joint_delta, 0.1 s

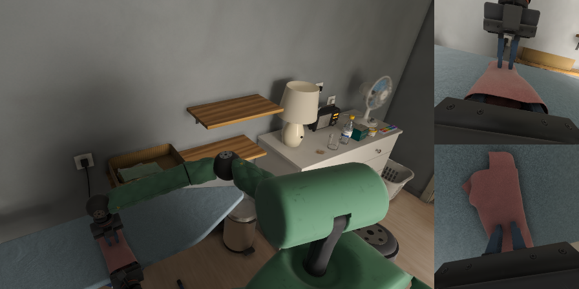R joints 86 -4 -100 76 -93 84 81, 726 296 20, 0 -10 -100, 0 -100 10, 19. L joints -15 -5 8 128 23 -24 156, 652 288 -2, 100 0 0, 0 -100 0, 56. Torso joints 727. Base. Camera -119 344 975, 72 -45 -53, -50 -86 4

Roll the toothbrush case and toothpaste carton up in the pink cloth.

R500499499499499500500501 L495500500504501502499496 B500500500
